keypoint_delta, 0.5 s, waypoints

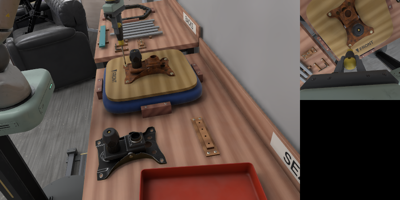R -183 359 1066, 0 100 0, -34 0 -94, 31. Base. Camera 624, -7 58 81, 99 11 0

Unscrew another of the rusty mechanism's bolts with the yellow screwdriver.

R503499501523500453475500546 B500500500
